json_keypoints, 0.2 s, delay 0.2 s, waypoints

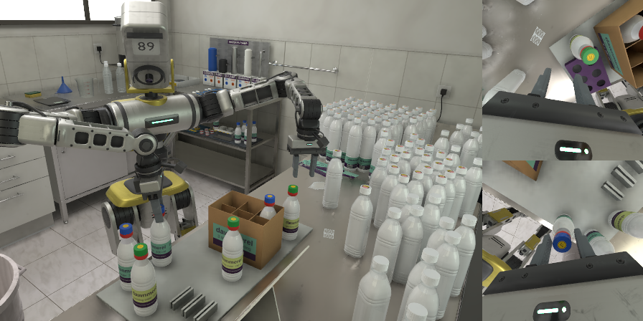R 337 -132 174, 7 12 -99, 87 -49 0, 44. L 444 319 218, 0 0 -100, -50 -87 0, 44. Base. Camera 1136 -494 687, -72 58 -38, 62 79 3
{"right": {"points": [328.8, -146.3, 292.6, 308.8, -115.7, 173.8, 364.8, -147.6, 173.7]}, "left": {"points": [444.3, 318.9, 338.4, 428.3, 291.4, 218.4, 460.0, 346.8, 218.5]}, "base": [0.0, 0.0, 0.000]}

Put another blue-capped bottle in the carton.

{"right": {"points": [329.1, -146.1, 292.5, 328.5, -126.5, 173.7, 345.8, -136.4, 173.7]}, "left": {"points": [443.7, 318.9, 337.9, 428.8, 290.9, 217.8, 460.0, 346.6, 217.9]}}
